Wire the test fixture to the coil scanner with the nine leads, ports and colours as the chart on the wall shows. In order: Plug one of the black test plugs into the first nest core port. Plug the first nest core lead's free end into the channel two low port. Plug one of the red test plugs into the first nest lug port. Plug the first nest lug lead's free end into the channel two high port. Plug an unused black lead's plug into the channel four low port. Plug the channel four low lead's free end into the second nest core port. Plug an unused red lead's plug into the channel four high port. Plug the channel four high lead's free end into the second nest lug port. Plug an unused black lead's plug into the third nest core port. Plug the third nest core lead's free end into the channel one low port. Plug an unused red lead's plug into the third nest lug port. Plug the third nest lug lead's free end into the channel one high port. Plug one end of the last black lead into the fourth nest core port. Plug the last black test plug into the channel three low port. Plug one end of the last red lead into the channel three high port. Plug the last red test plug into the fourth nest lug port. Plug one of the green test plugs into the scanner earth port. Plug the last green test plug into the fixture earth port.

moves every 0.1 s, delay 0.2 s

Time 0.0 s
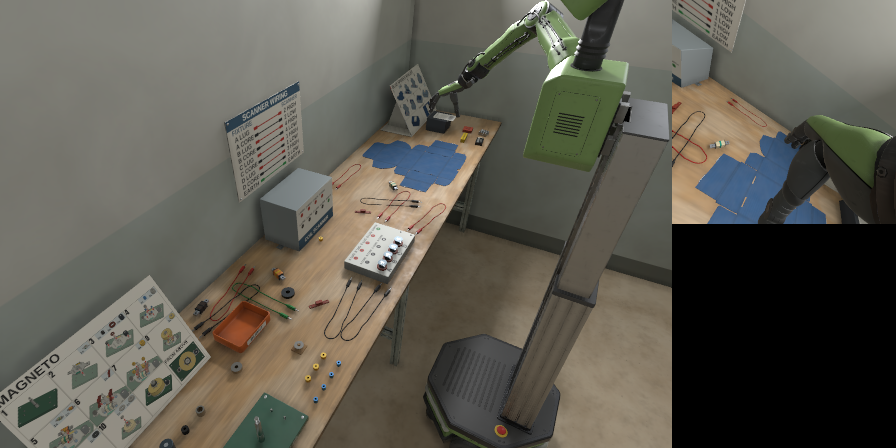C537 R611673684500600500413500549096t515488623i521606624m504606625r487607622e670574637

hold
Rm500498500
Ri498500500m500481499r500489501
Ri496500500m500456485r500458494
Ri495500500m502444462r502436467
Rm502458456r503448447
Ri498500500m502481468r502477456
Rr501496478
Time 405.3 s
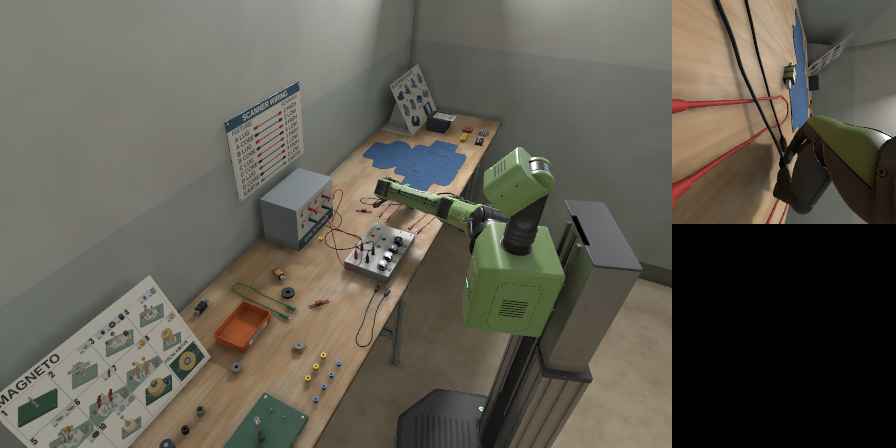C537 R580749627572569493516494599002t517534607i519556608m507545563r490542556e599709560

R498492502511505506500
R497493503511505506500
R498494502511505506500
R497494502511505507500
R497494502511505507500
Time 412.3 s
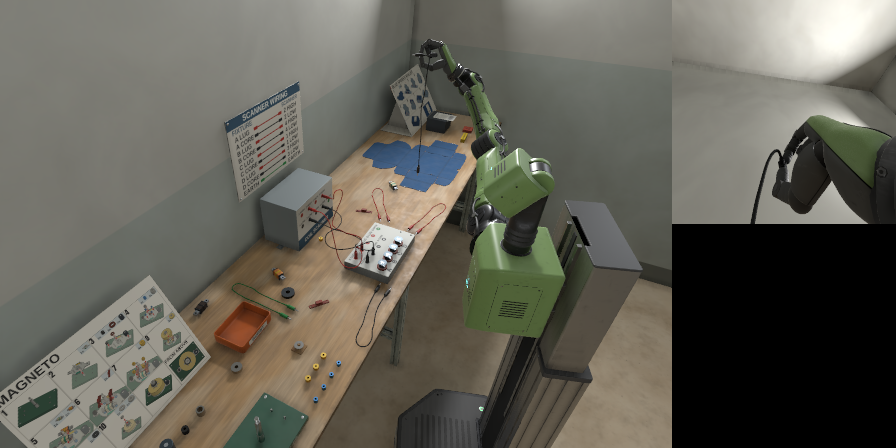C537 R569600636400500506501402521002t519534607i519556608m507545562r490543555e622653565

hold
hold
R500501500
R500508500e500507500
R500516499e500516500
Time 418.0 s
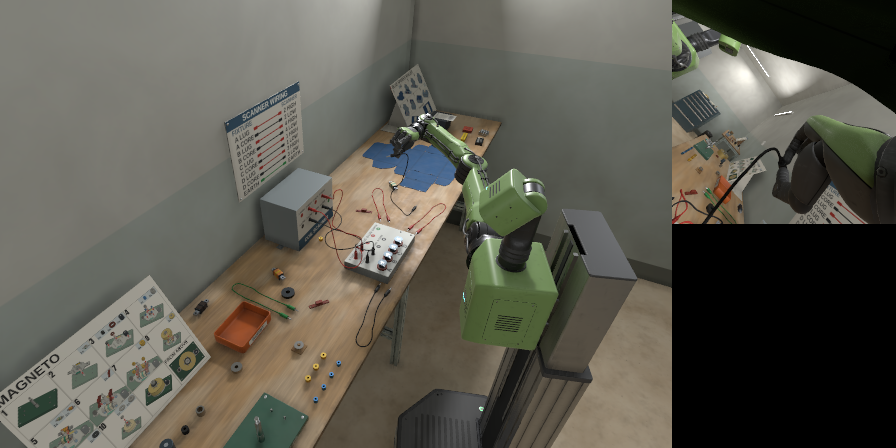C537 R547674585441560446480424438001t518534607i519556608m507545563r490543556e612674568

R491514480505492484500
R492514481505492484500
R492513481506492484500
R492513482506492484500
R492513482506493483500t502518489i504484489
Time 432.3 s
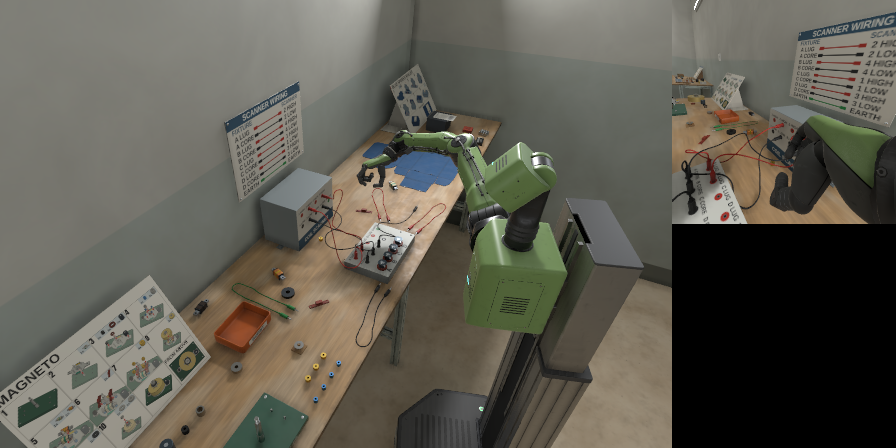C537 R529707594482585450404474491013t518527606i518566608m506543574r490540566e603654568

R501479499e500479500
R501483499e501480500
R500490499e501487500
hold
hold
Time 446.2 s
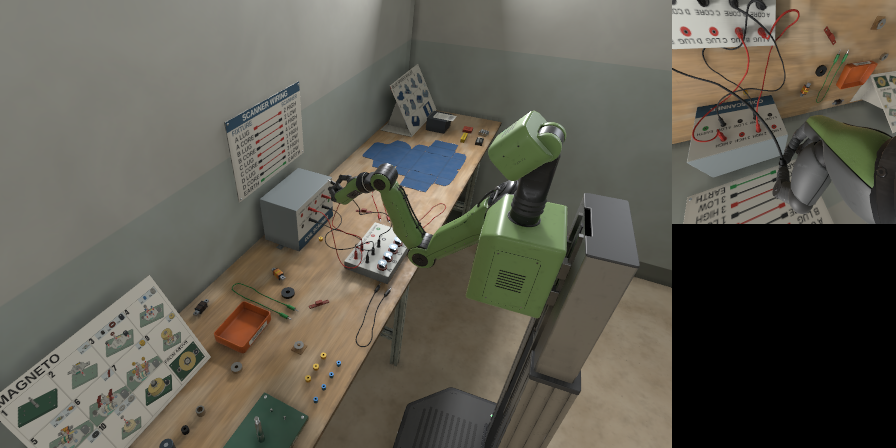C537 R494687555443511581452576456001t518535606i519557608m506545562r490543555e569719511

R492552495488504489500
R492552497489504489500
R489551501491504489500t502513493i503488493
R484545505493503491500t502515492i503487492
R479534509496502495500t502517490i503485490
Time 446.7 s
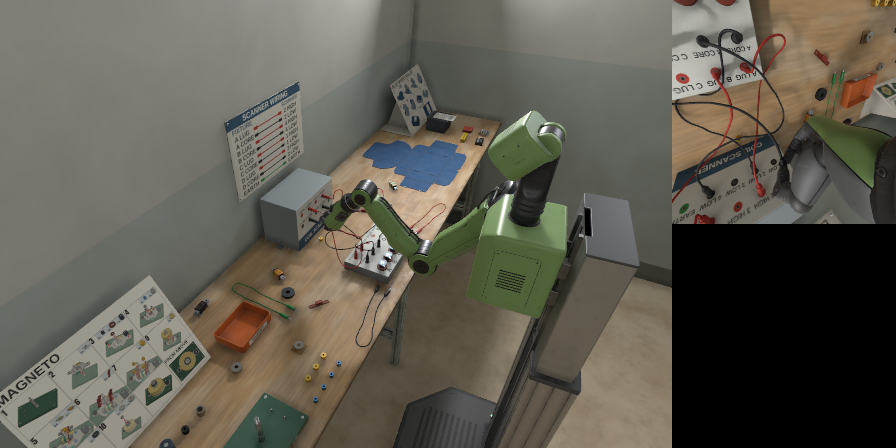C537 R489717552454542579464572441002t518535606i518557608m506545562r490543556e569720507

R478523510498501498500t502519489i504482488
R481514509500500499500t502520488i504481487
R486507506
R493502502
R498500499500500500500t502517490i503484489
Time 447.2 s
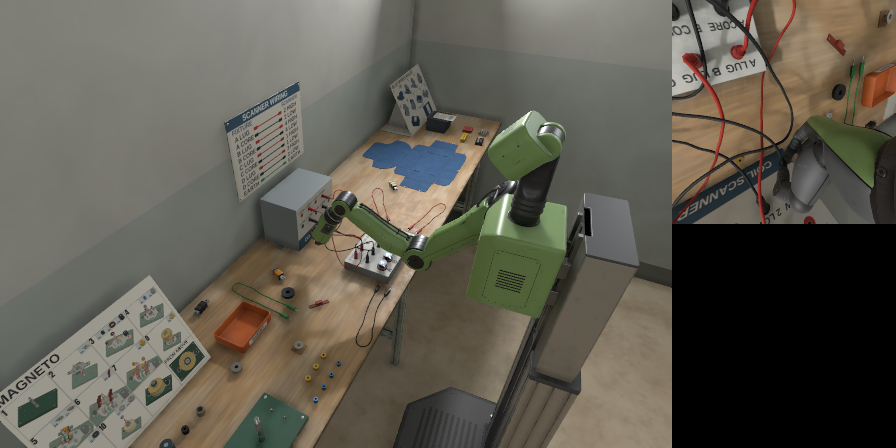C537 R479732557460549577468571438001t518535607i519557608m506545562r490543556e564715509

R500499499t501512493i502488493m500500499r500500499
Rt501510495i502491495
R499499500
R497500501501499500500m500500501
R496500502502498501500
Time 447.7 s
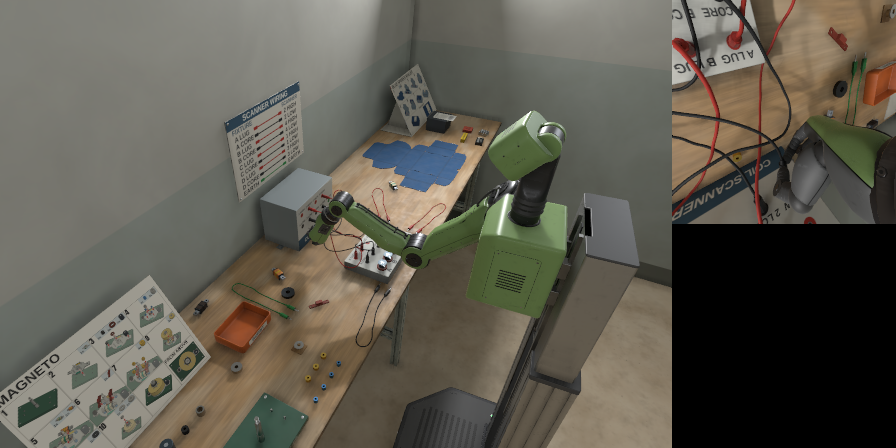C537 R478733557460549577468571438001t518535607i520557609m506545562r490543555e564715510

R495499503502498501500
R495499503502498500500
R495499502502498500500
R495500502
R495500502
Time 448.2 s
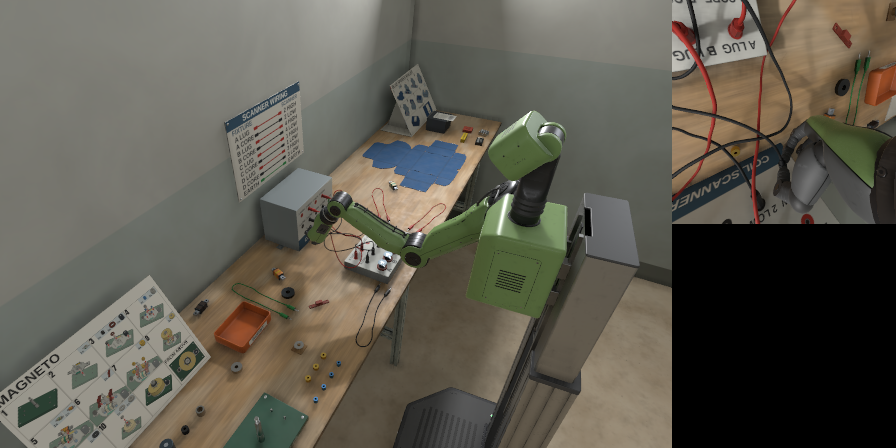C537 R476732559457546577470573439001t518535606i521557609m506545563r490543555e563714510

R496500502
R497500502501499501500
R497500501
R498500501
R498500501
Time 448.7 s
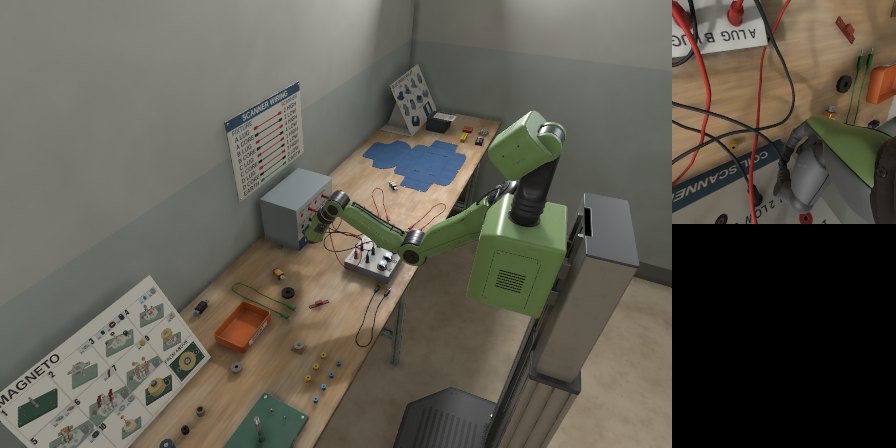C537 R473732560455545577470574440001t518535606i521557609m506545563r490543555e562713511

R498500501
Rt502510495i499489493r500500501
Rt503512494i500488492
Rt502509495i501490494
Ri502491495
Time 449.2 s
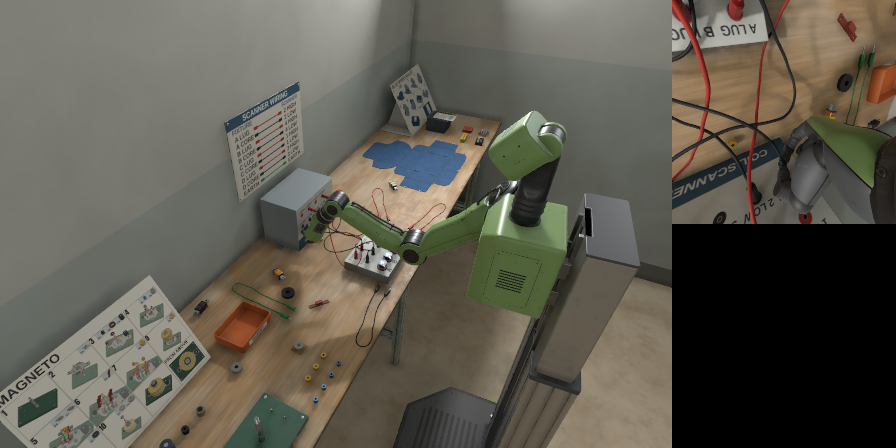C537 R473732560455545577470574440001t518535607i518557608m506545563r490543555e561712511

Rt501510495
R499500501
R498500501500500501500
hold
Ri502490494
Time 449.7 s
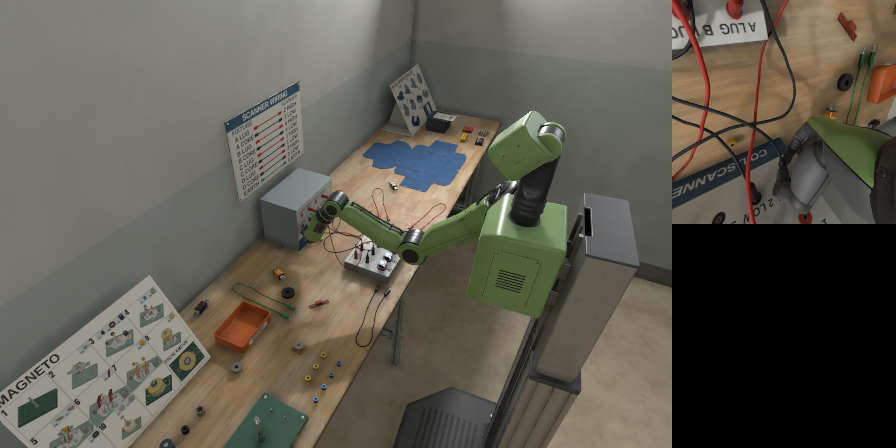C537 R472732560455545577470574440001t518535607i519556608m506545563r490543556e561712511

Rt501513493i502488493
hold
Rt501510495i500491494
Ri499490494
R499501501
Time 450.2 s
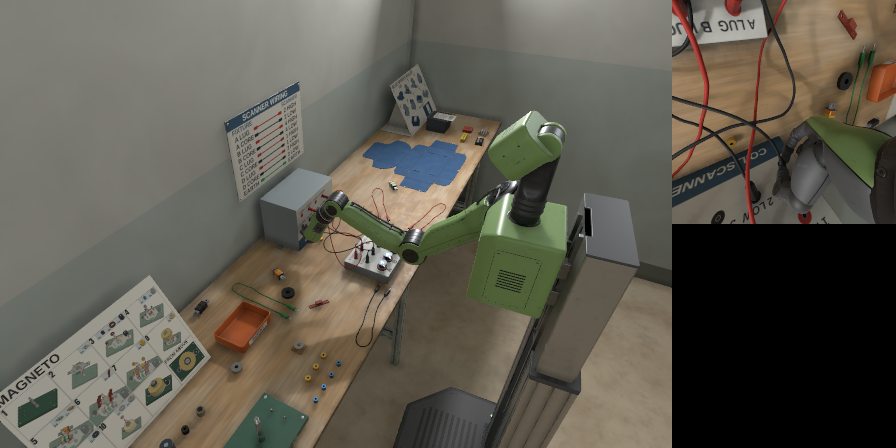C537 R472732560455544578469574440001t518535607i522556609m506545563r490543556e561712511

R497501502501500500500i501491494
R496501502i500490494
R495501502501500501500t502513493i500488492
R495501502t502515492i501486491
R496500502t502517491i501485490
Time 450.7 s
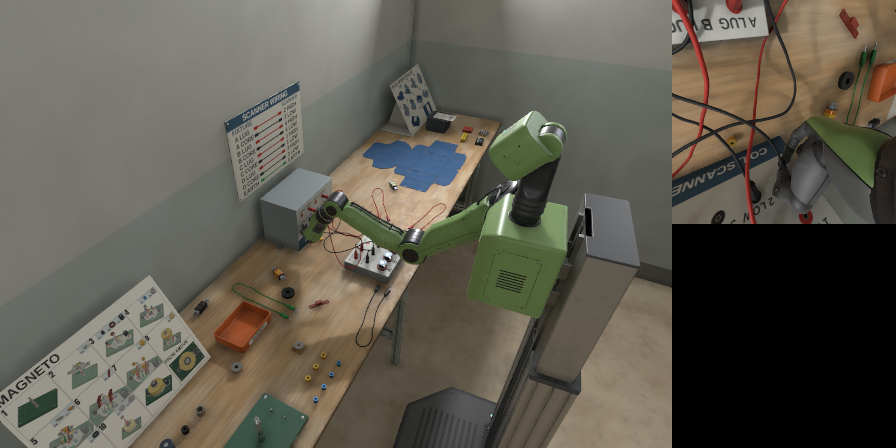C537 R471732561455544578469574440001t518535607i521556608m506545563r490543556e561712511

R496500503t502518489i502483489
R496500504t503520488i503482488
R496500504
R496501505
R495502505
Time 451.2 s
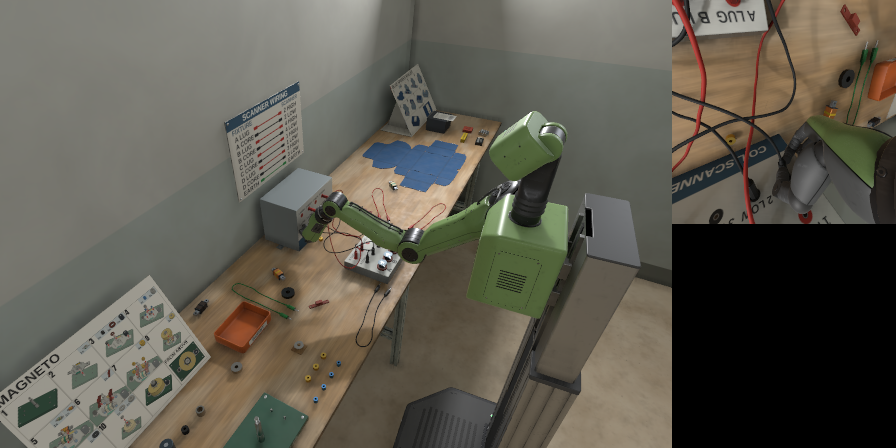C537 R471733561454543578469574440001t519535607i519556608m506545563r490543556e560711511

R494502504
R494502503
R493502503501499501500
R493501503
R493500504
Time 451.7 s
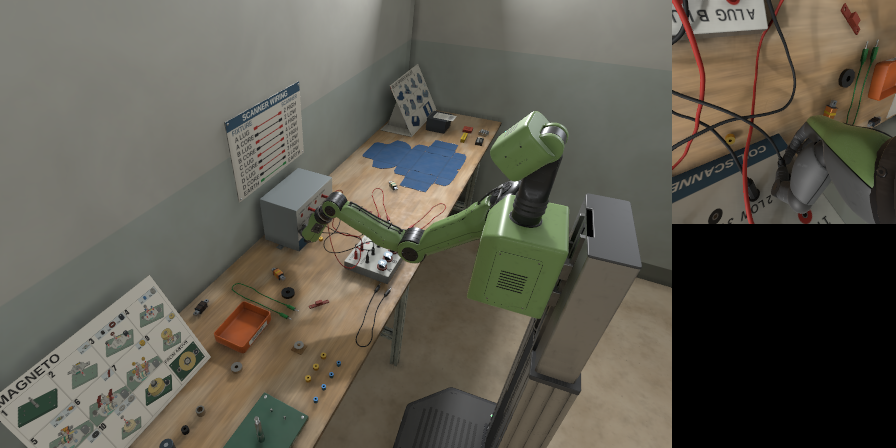C537 R470733561454543578468574441002t520534607i519556608m506545563r490543556e560711511

R493500505
R494501506
R495501506
R495502505
R494502505
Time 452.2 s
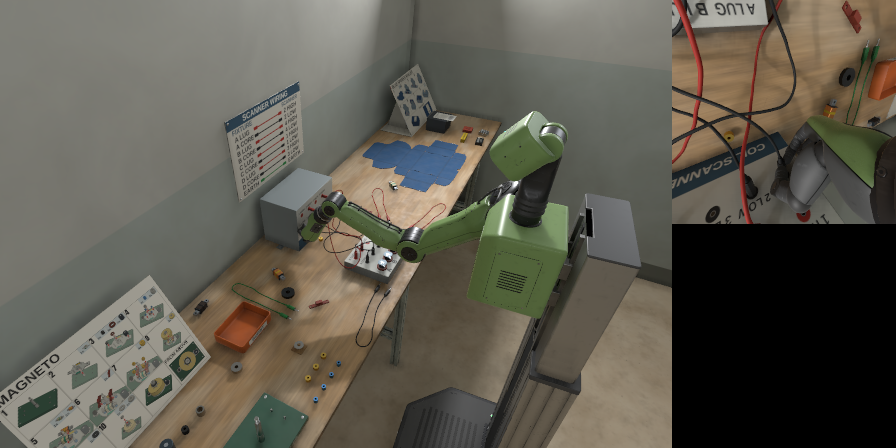C537 R469732562453542578469574441001t521535606i519556608m506545563r490543556e560710512

Rt499520488
hold
hold
hold
R498501502499501499500t499517490i503484490
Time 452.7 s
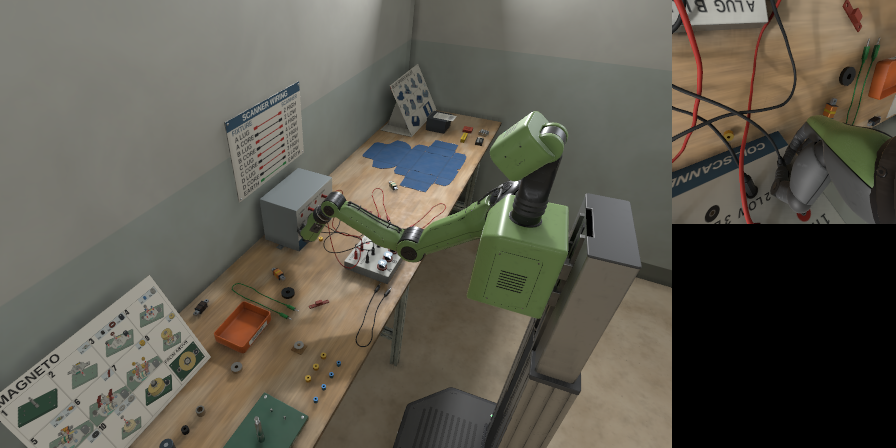C537 R469732562453542578468574441001t520535606i519556608m506545563r490543556e559710512

R500500501t499508496i501493496
R500500501t500499500i500500499
Rt501498500i500502500
Rt501496502i500503500
R500500500t501495501i500504500
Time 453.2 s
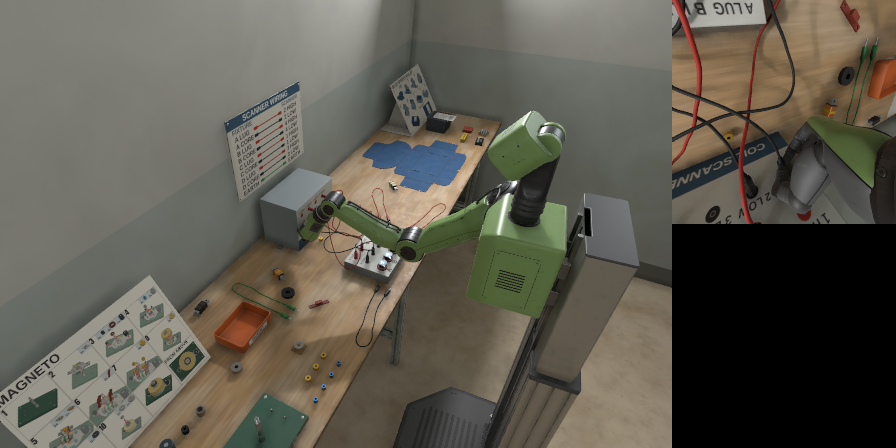C537 R469732562454543578469574440002t520534606i518557608m506545563r490543556e559710512

Rt499494501i499507500m500499504r500498504
Rt498498499m500498507r500499505
Rm500498507r500499505
R501499497t498499499i499503500m500499507r500499505
R504492488499499500500r500499505
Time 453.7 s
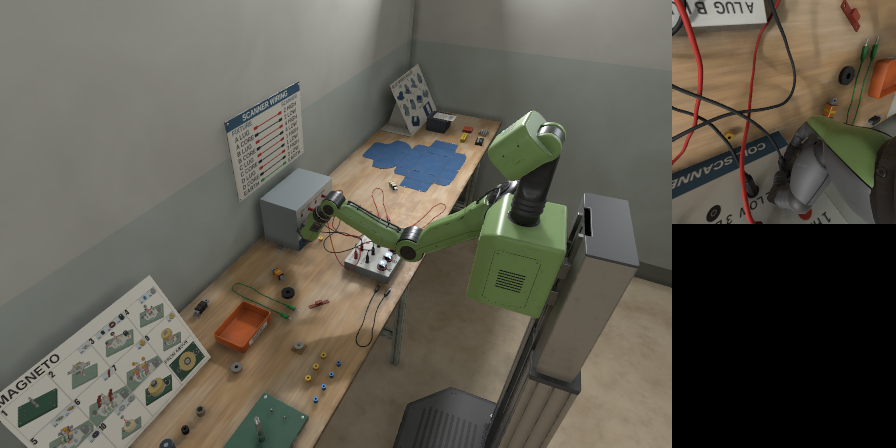C537 R469732562454543578469574440011t519528607i518564608m506544568r490542560e559710512

R508485477498498500500m500500503r500499504
R513479467497497501500
R520477462496497502500
R528477462496497502500m500501501
R534479465496498501500
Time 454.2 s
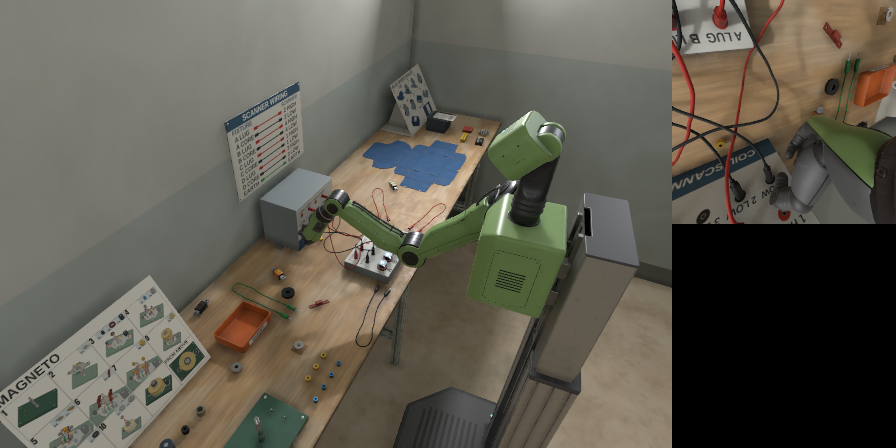C537 R474725551451545574470571437013t518527606i517567608m506543573r490541566e562715505

R539482471497498501500
R540483480500499503500
R534483499504502507500
R524482518508505510500
R513482531511506511500
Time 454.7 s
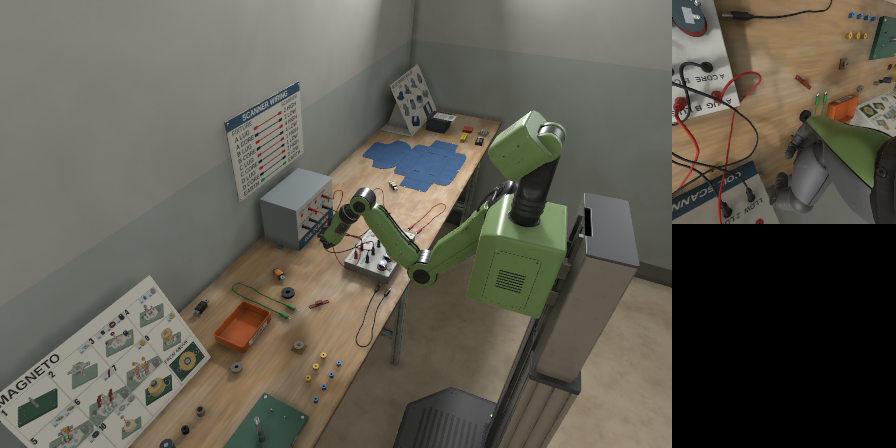C537 R493714535446545571468567433013t518527606i517567608m506544574r490541566e571724497

R505483536513505512500
R502482537514505512500
R503481535514504512500
R505479532514503512500
R506479529515502512500
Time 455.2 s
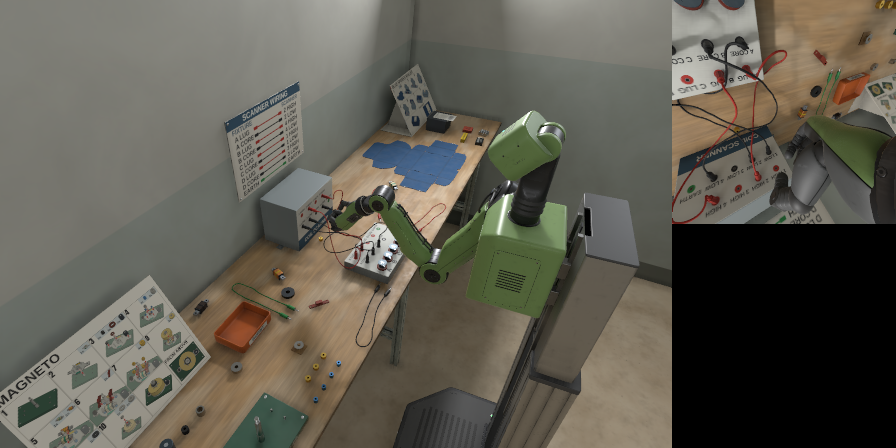C537 R498703553447516583447571453013t518527606i517567608m506544574r490541566e581727508

R506478526515501512500
R507478523515500512500
R508478519515499512500
R509478515515498512500
R509479512515497511500
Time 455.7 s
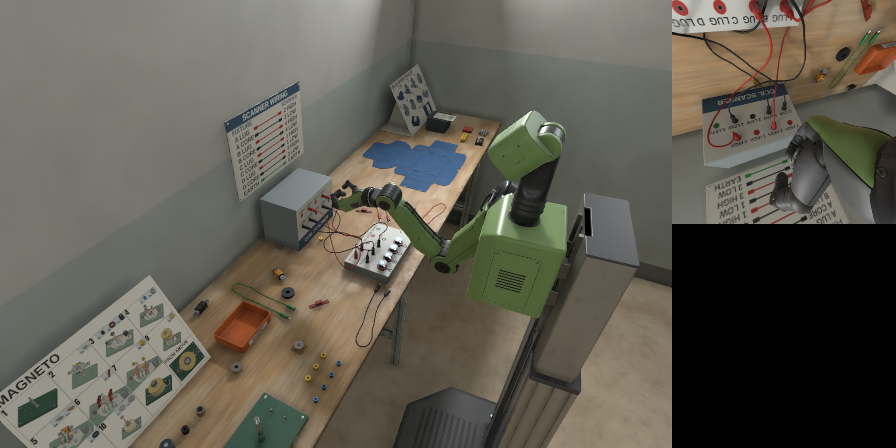C537 R501690567449481584431567473013t518527606i517567608m506544574r490541566e594728519

R509479508515496510500
R509480504515494510500
R510482500515493510500
R510484497514492509500
R510485493514491508500
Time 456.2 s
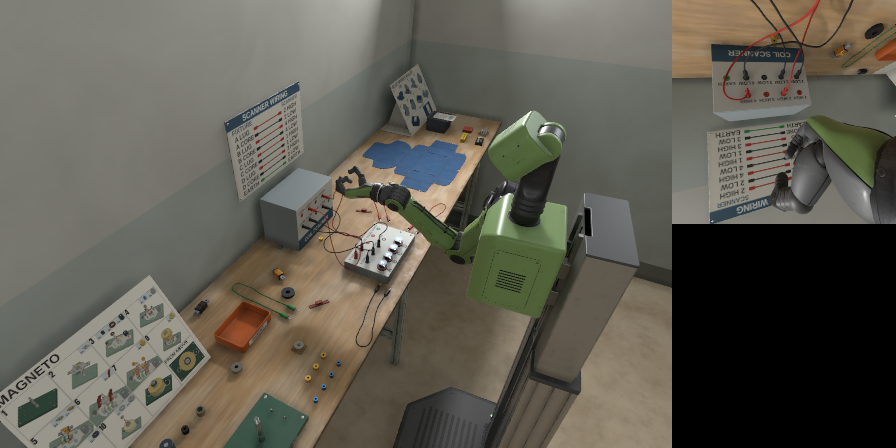C537 R506678571450449570419557484013t518527606i517567608m506544574r490541566e609726529

R510488489514489508500
R511491486513488507500
R512494483512487506500
R513497481511486505500
R513501479510485504500
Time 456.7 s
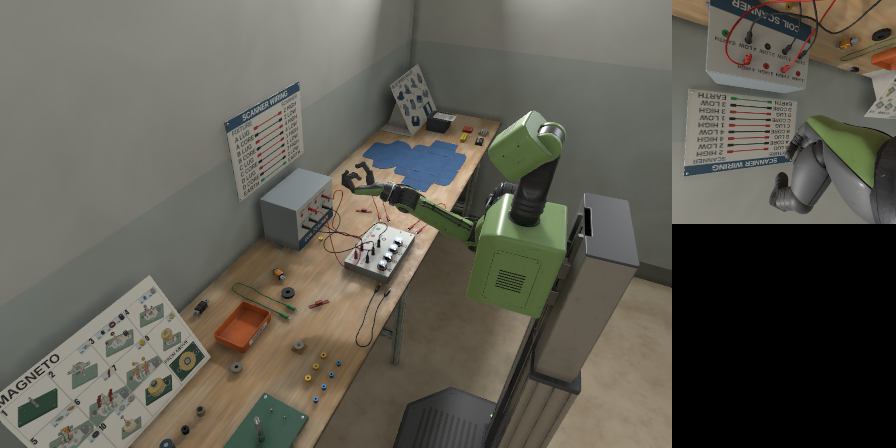C537 R512670565448427544415549480013t518527606i517567608m506544574r490541566e625720537

R514504478510484504500
R516508478509484502500
R518511477508483501500
R520515477506482500500
R522519479505482498500
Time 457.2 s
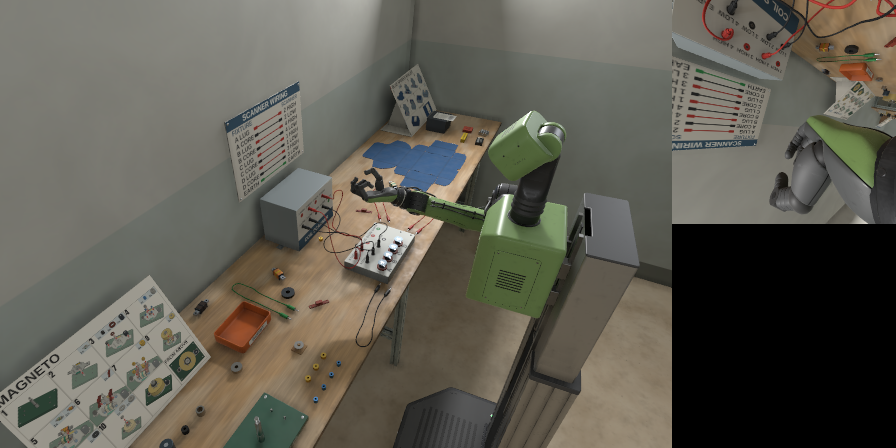C537 R520672552444418514420548464013t518527606i517567608m506544574r490541566e640710544

R524523481503482497500
R526526484502482495500
R528531488500483493500
R530533491499484491500
R532535495498485489500
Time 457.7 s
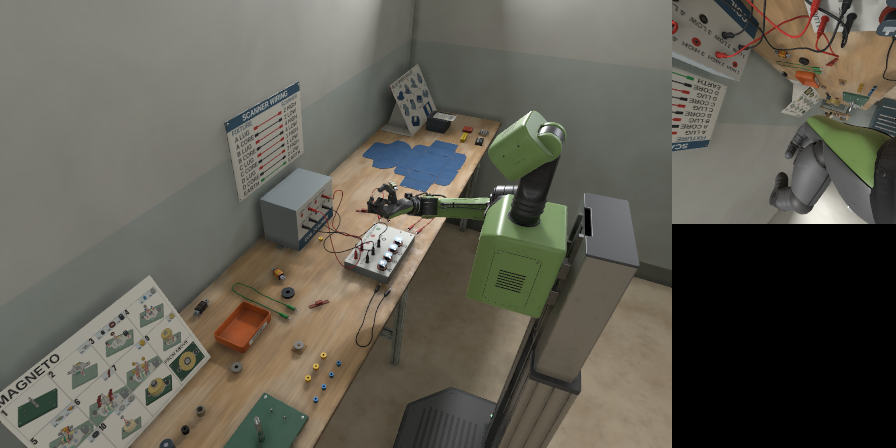C537 R533685541439422489439555443013t518527606i517567608m506544574r490541566e651698549

R533537499497487488500
R535537502496489487500
R535534504496490486500
R532529506497491487500
R528524506497493489500
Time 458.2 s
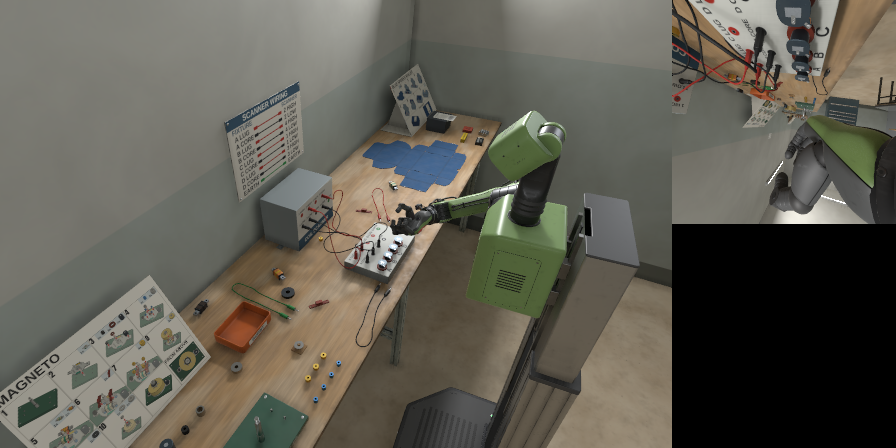C537 R551705539427435477469561427013t518527606i517567608m506544574r490541566e658684553

R522518504497494491500
R516512503498496494500
R508506502499498497500
hold
hold
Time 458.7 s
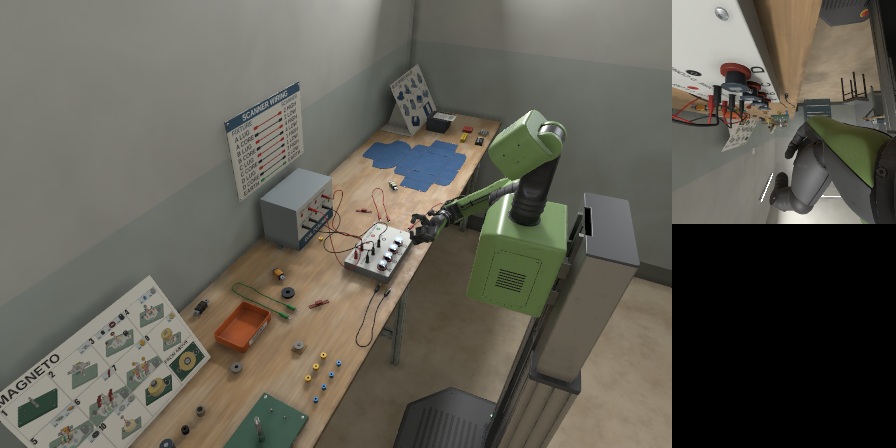C537 R563716541420447472487561422013t518527606i517567608m506544574r490541566e659677555

hold
R500498500
R500493500e500493500
R500485500e500485500
R500478499e500479500
R500473499e499477501
